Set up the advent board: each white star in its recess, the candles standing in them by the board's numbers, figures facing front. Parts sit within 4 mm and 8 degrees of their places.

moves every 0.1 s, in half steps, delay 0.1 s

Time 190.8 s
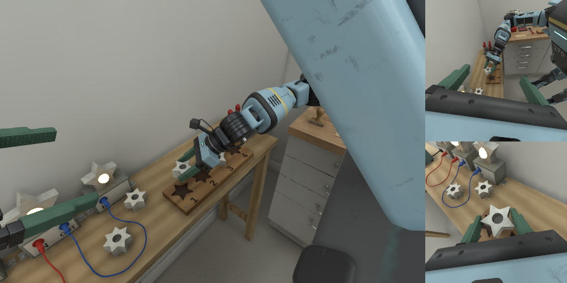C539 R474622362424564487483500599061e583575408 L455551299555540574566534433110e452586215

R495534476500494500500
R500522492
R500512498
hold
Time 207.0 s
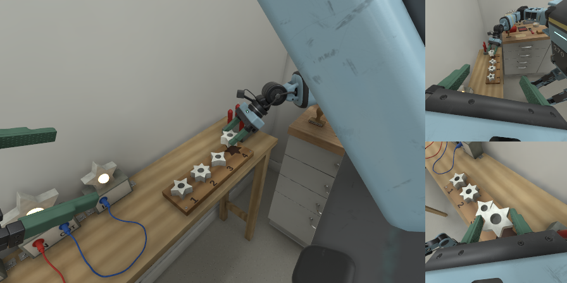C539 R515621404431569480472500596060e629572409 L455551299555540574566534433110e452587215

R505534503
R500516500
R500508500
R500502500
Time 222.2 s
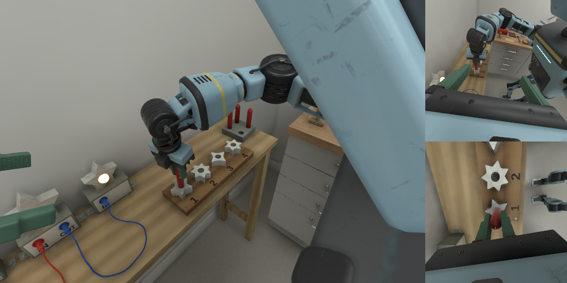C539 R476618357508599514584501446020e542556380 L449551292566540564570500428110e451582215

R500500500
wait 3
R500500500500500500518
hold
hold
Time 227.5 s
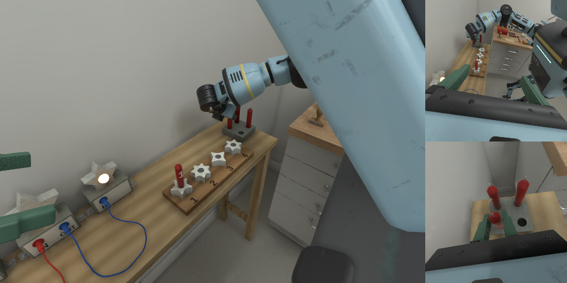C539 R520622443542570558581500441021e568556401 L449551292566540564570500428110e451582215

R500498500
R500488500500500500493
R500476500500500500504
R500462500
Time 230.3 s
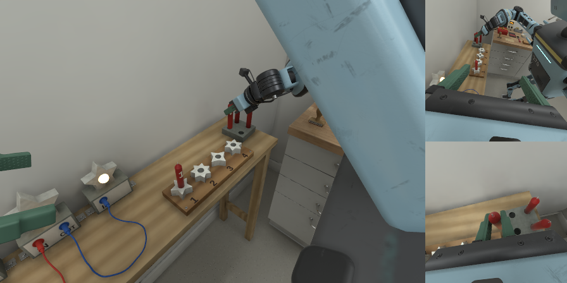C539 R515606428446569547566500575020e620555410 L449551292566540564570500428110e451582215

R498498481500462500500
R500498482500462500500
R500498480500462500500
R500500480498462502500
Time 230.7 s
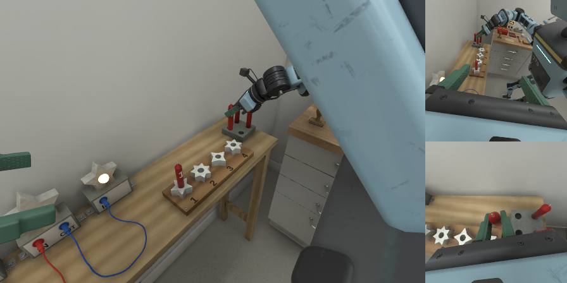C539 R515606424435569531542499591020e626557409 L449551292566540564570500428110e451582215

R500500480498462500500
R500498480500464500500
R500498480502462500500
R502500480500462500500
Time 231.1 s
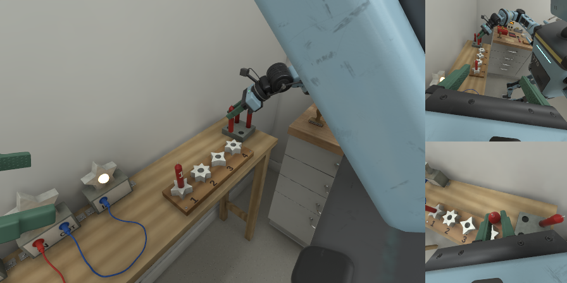C539 R515605419429569511516500599020e630559408 L449551292566540564570500428110e451582215

R503500478500462500500
R503500476500462500500
R503502476500462500500
R505502476500462500500
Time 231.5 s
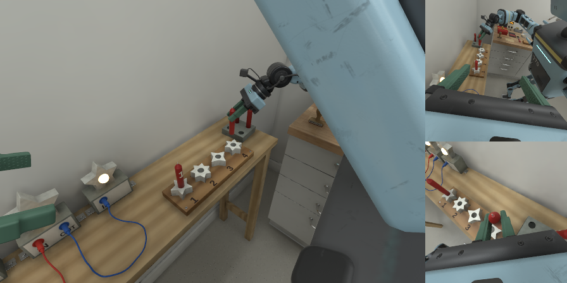C539 R515605414429569491488500599020e631560408 L449551292566540564570500428110e451582215

R505502475500462500500
R506502473500462500500
R506504473500464500500
R506510473500474500500
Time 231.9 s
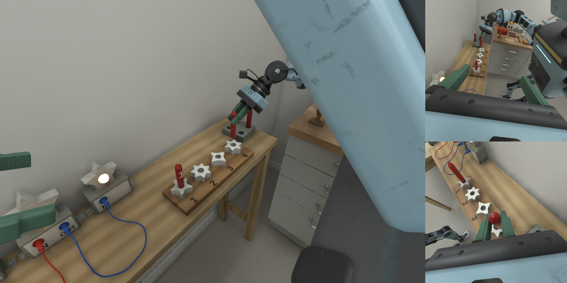C539 R516606409434569472461500592020e629562409 L449551292566540564570500428110e451582215

R506514473500486500500
R504516482
R501514494
R500508500
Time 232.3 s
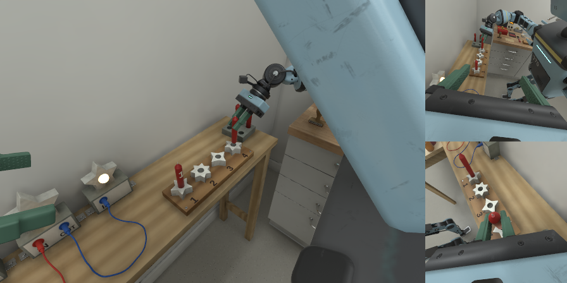C539 R517609404437569465452500588020e628563409 L449551292566540564570500428110e451582215

hold
R500502500
hold
hold
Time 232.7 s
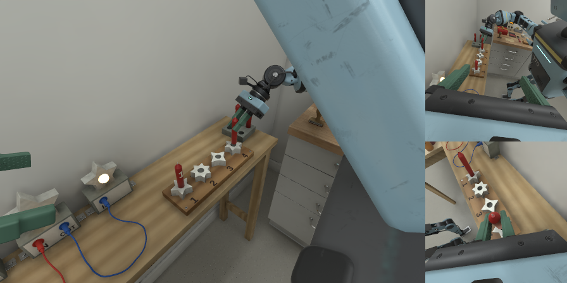C539 R517609404437569466452500588020e627563409 L449551292566540564570500428110e451582215

hold
R499504504500500502500
R499510506
R499514504502502502500
R500516500
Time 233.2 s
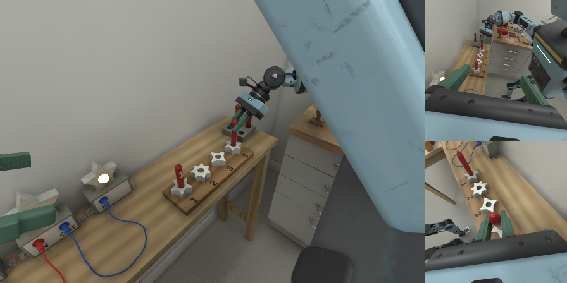C539 R517611405436569465452500588020e627563409 L449551292566540564570500428110e451582215

R502520500500500500500
R502524500
R500522500
R500518500
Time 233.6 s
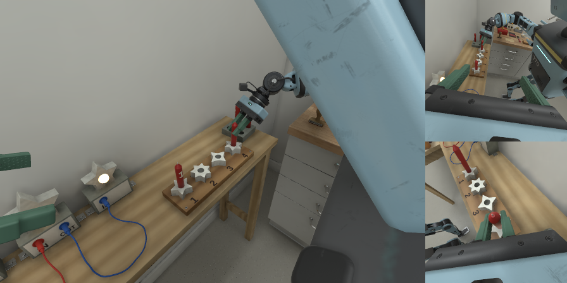C539 R517616405436568466453499588020e627565409 L449551292566540564570500428110e451582215

R500510500
hold
hold
R500504500500500500518
hold
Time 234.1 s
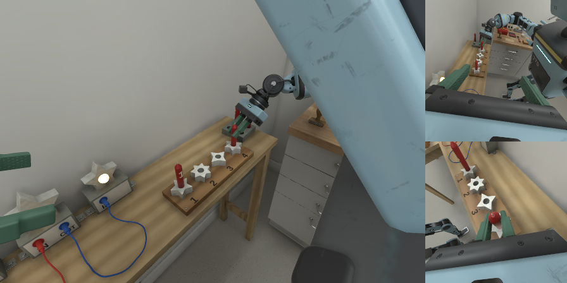C539 R517617405435568466453499588020e627565410 L449551292566540564570500428110e451582215

hold
hold
R502496500
R511486504
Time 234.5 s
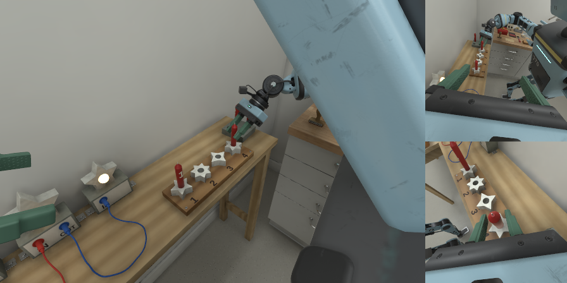C539 R517618405435568466453499588038e627565410 L449551292566540564570500428110e451582215

R522476513
R535462519
R538454522500502500500
R525456519500514500500
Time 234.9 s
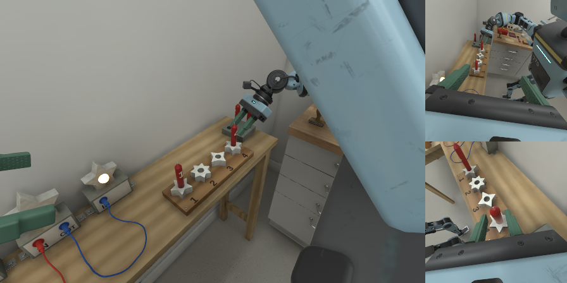C539 R522613408435568466453499588038e632565408 L449551292566540564570500428110e451582215

R507466518500528500500
R496472520500536500500
R493480523500538500500
R495486525500538500500
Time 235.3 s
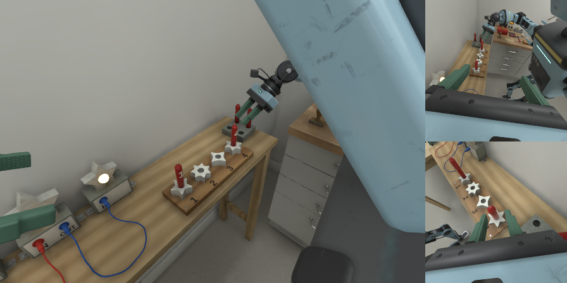C539 R525605412430568478469499595038e638565406 L449551292566540564570500428110e451582215

R495488525500536500500e507490497 Le500500500
R497492526500536498500
R497492526500536500500
R497496524498538500500
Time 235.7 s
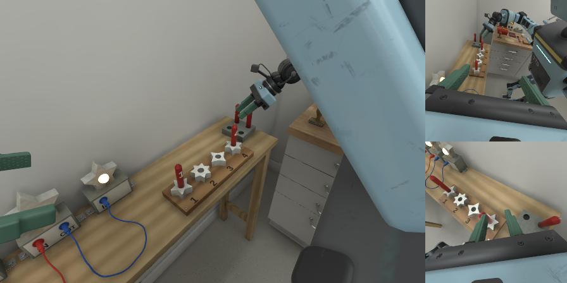C539 R524602417427569495492499600038e639563405 L449551292566540564570500428110e451582215

R499496524500538500500
R499496524500538500500
R499496524500536500500
R497498522500536500500
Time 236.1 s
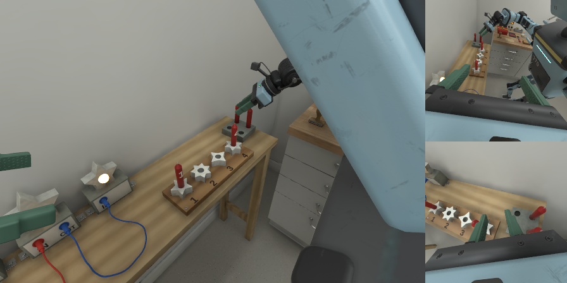C539 R523601422429569515520499598038e639563406 L449551292566540564570500428110e451582215

R499500522500538500500
R501500523500538500500
R502500521500538500500
R502498521500538500500e468484508
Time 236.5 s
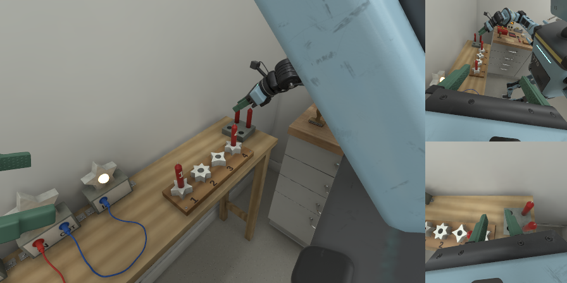C539 R523601428437569536549499587038e635562407 L449551292566540564570500428110e451582215

R502498521500536500500e468480508
R502498521500536500500
R502502519500538500500
R502502519500538500500
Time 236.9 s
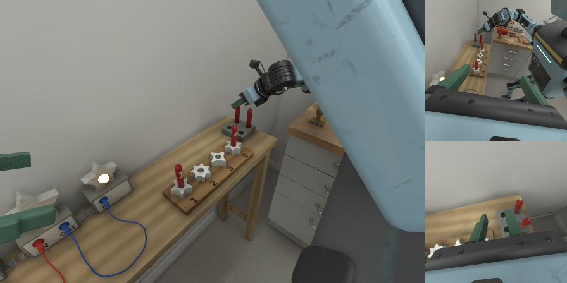C539 R524600432449569552571500571038e629558409 L449551292566540564570500428110e451582215

R504500519500536500500
R505500517500536500500
R505500517500538500500
R503500517500538498500e450486504
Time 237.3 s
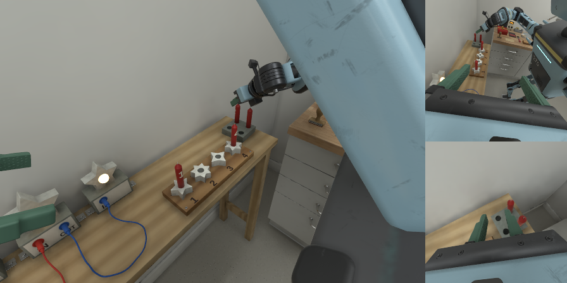C539 R524601436463569562586500552038e620556410 L449551292566540564570500428110e451582215

R505502517500536498500e451486502
R505500517500536500500e453488500
R505500517500538500500e457488499
R505502517500538500500
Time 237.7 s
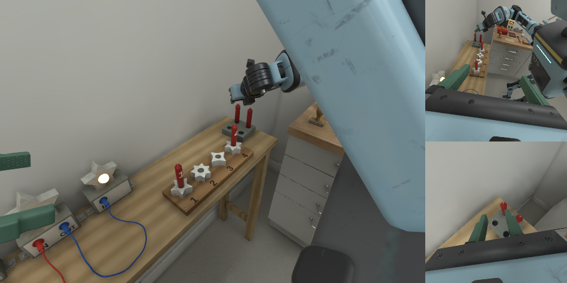C539 R525601440484569571597500523038e610554411 L449551292566540564570500428110e451582215

R505502517500536500500
R505500517500536500500
R505504517500536500500
R502504519500538500500
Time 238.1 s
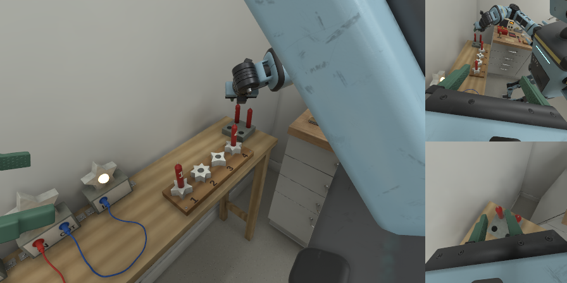C539 R526601443503569572600500495038e600553410 L449551292566540564570500428110e451582216

R502506519500536500500
R502512521500524500500
R499518522500512500500
R499518516
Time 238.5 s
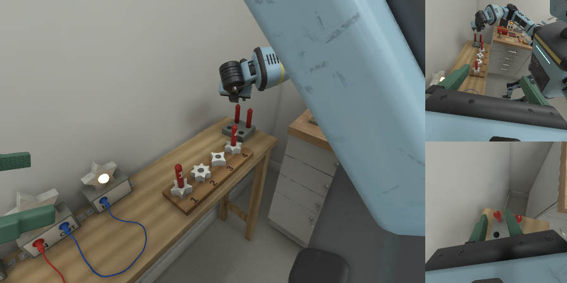C539 R527603447521570569596500471038e592554409 L449551292566540564570500428110e451582216

R499514506
R500508500
hold
R500502500
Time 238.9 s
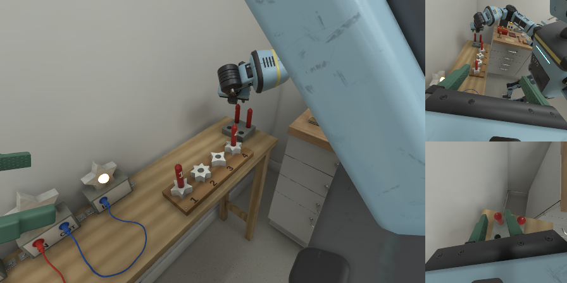C539 R527606449522570568595500469038e591556409 L449551292566540564570500428110e451582216

hold
hold
hold
R502516509
R506532520e500506502
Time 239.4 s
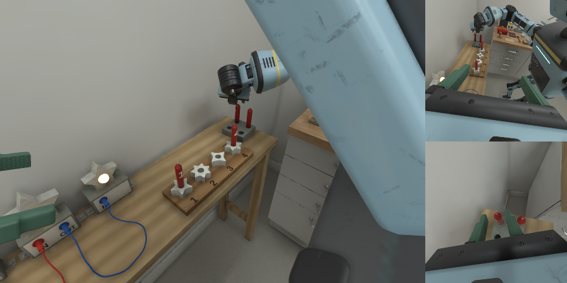C539 R527606450522570568595500470038e591556410 L449551292566540564570500428110e451582216

R508542522
R505540517
R504546511
R502542509
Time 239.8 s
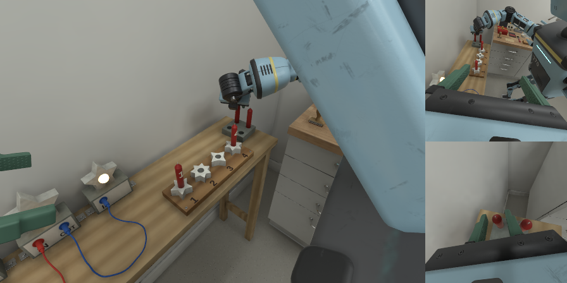C539 R528615454522570568595500469038e590558410 L449551292566540564570500428110e451582215

R502536502
R500524500
hold
R500502500
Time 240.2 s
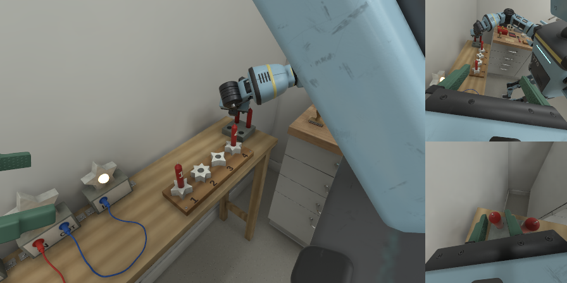C539 R528621454522570568595500469038e590562410 L449551292566540564570500428110e451582215

hold
hold
R500500500500500500476
hold
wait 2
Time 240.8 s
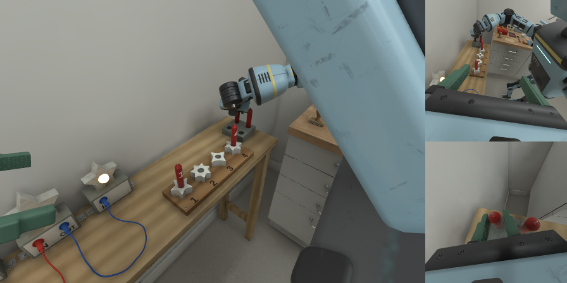C539 R528622454522570568595500469025e590562410 L449551292566540564570500428110e451582215

hold
hold
R500494500500500500493
R500482500
R500468500
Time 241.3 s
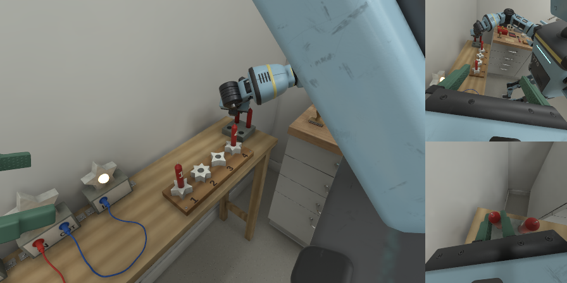C539 R528621454522570568595500469020e590562410 L449551292566540564570500428110e451582215

R500458500
R495456493500492500500
R486458479500478500504
R478466467500468498500
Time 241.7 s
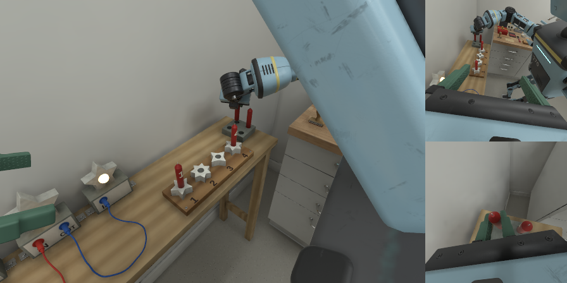C539 R527612453519570569596500474020e592559410 L449551292566540564570500428110e451582215

R474476460500462500500e524484501
R474486458500462500500e526486501
R474492460500462500500e524488501
R473494462500462500500
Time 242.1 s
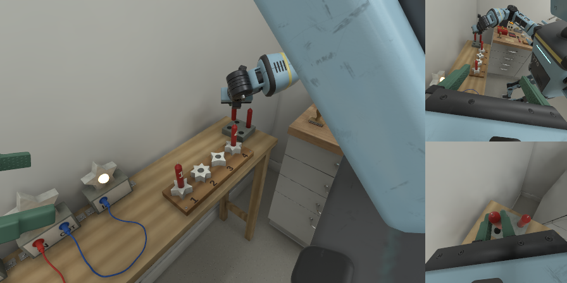C539 R523608446502569572600500498020e597555411 L449551292566540564570500428110e451582215

R476496460498462500500
R476496460498462500500
R477496463500462500500
R477496463500462500500
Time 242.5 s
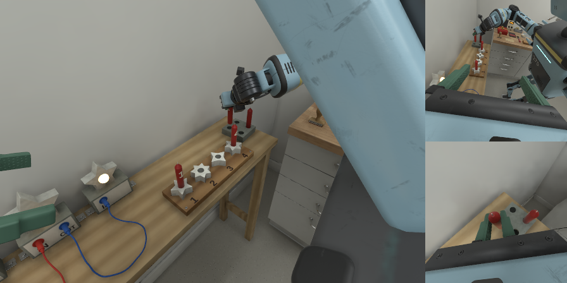C539 R516606436479569569596499529020e602555411 L449551292566540564570500428110e451582215

R479498465500462502500
R479498465500462502500
R479500463498462500500
R479498463498460500500e523496499
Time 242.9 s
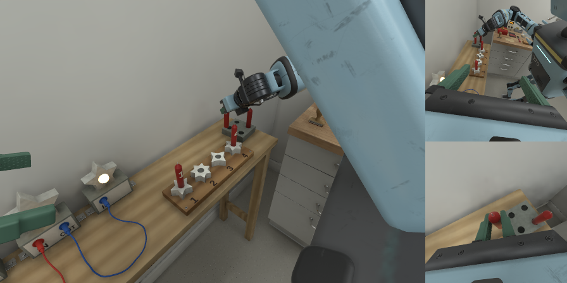C539 R512606429460569561584500555020e607556411 L449551292566540564570500428110e451582215

R479498463500462500500
R481498463500462500500
R481498463500462500500
R481500463500462502500
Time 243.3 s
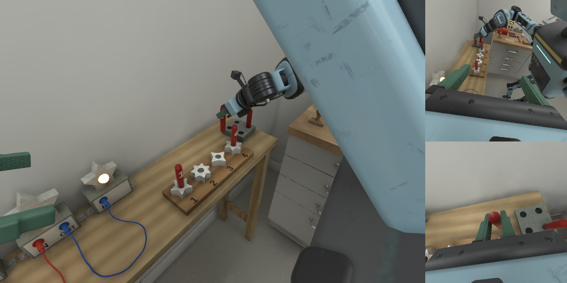C539 R507606421445569547564499576020e611555411 L449551292566540564570500428110e451582215

R481500461500462502500
R483498462500462500500
R483498462500462500500e504496499
R483498462498462500500e500494498
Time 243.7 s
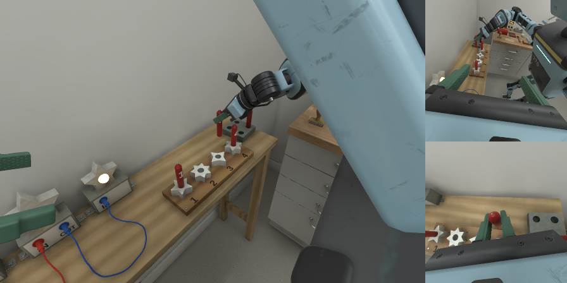C539 R504605413435569532543499590020e614557411 L449551292566540564570500428110e451582215

R483500462498462500500e502490498
R483502462500462500500
R481494461502462502500
R484496460500460500500
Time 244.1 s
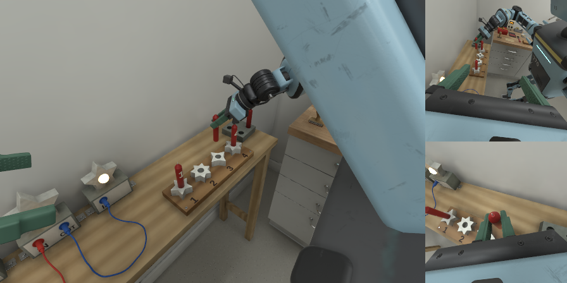C539 R500605404428569510513499599020e614555411 L449551292566540564570500428110e451582215

R486500458500460500500
R484498458500462500500
R484498458500462500500
R485500456500462500500
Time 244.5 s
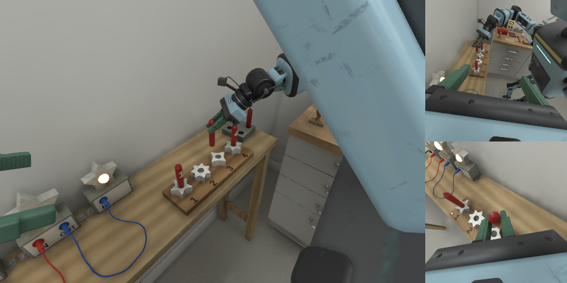C539 R496605395428569489484499599020e612555411 L449551292566540564570500428110e451582215

R485500456500462500500
R485502454500462500500
R483502452500460500500
R482502447500460502500
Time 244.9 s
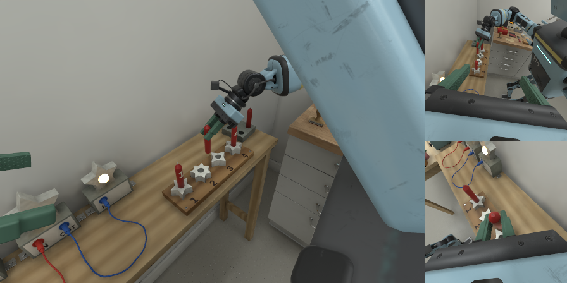C539 R493605385435569469457499590020e606557411 L449551292566540564570500428110e451582215

R481502445500462502500
R482508447500470500500e454510497
R483514456500482500500e460504496
R488516471500492500500e474504497
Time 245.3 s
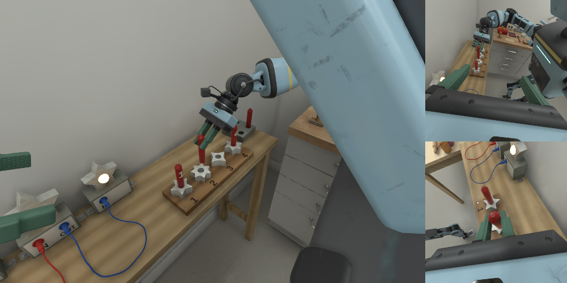C539 R489606374444569454436499577020e597561411 L449551292566540564570500428110e451582215

R497512487e492500498
R500508498e496504499
Re500504500
hold
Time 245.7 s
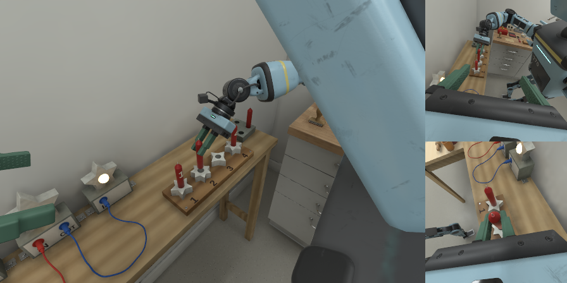C539 R488609371445569453435499576020e593561411 L449551292566540564570500428110e451582215

hold
R500502500
hold
hold
R500508500
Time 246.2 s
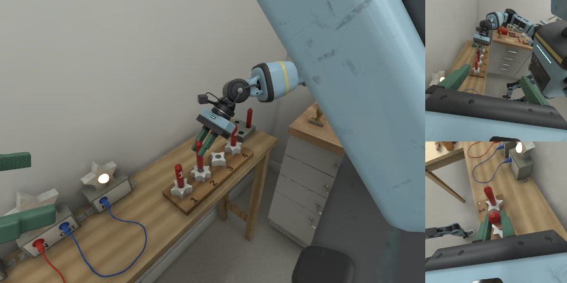C539 R488609371445569453435499576020e593562411 L449551292566540564570500428110e451582215

R502514500500498500500
R502518500
R500518502
R500524500
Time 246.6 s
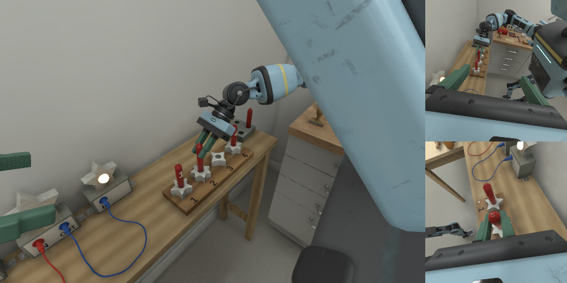C539 R488612371445569452434499575020e593563411 L449551292566540564570500428110e451582215

R500524500
R500522500
R500518500
R500512500
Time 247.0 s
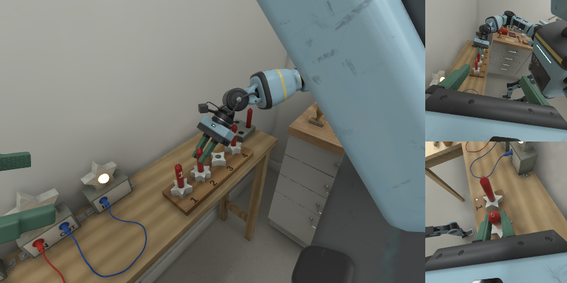C539 R488617371445569452434499575020e593565411 L449551292566540564570500428110e451582215

hold
hold
hold
R500500500500500500500
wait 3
R500500500500500500518
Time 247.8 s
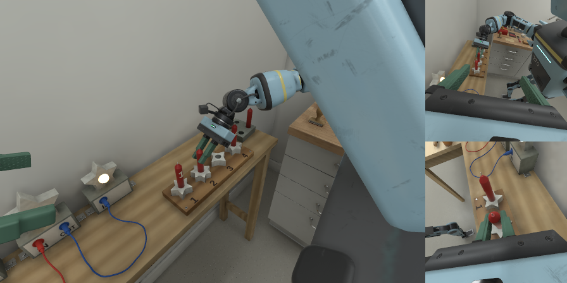C539 R488617371445569452434499575020e593566411 L449551292566540564570500428110e451582215

hold
hold
hold
R504496503
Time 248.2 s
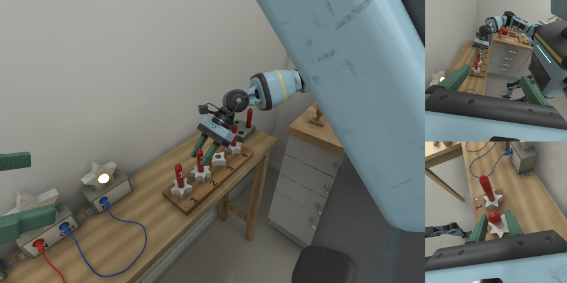C539 R488617371445569452434499575038e593566411 L449551292566540564570500428110e451582215

R512488511
R522474521
R533460529
R536446532502502498500
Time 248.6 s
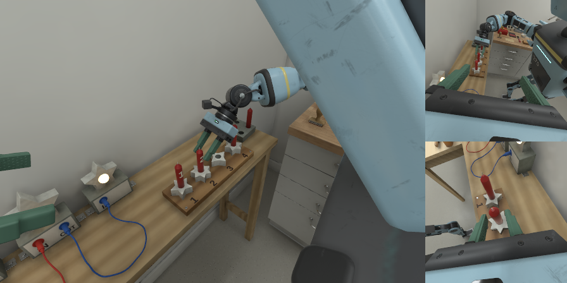C539 R490614374445569452434499575038e596565411 L449551292566540564570500428110e451582215

R530430533505502495500
R526424540506504493500
R535438556506506491500
R549460571508506489500e539476498 Le500500500
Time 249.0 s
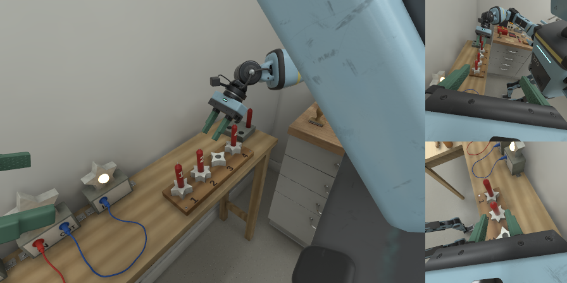C539 R498599383446572456436499577038e604560412 L449551291566540564570500428110e451582215

R557478579509506488500e542480496
R558488584509506488500
R558498584509506486500
R558500584511506486500
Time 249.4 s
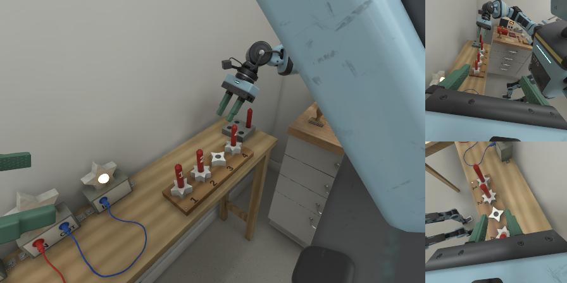C539 R511594400451579463440500580038e613556411 L449551292566540564570500428110e451582215

R560502584511508486500
R560502586509508486500
R558504584509508486500e519494496
R558506584509506486500
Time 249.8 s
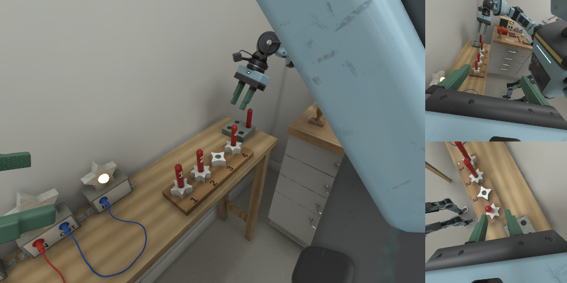C539 R522594416457585471444500583038e619557410 L449551292566540564570500428110e451582215

R560508584509506488500
R559516582507506487500
R557528579506506489500
R547538567506504491500
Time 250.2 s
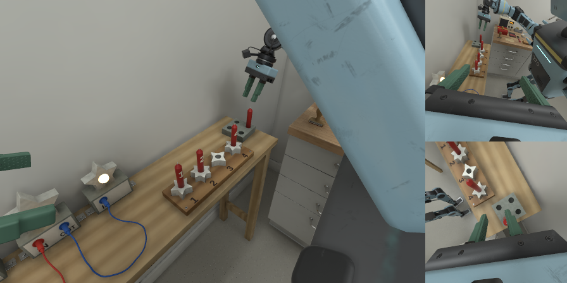C539 R535596434464591478448500585038e622557410 L449551292566540564570500428110e451582215

R532544543
R514540519503502496500
R505526507
R500512502
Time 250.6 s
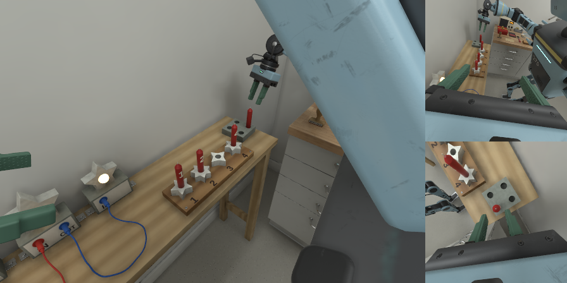C539 R542605444467593481450500586038e623560410 L449551292566540564570500428110e451582215

R500506500
hold
hold
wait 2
R491516494e494496499
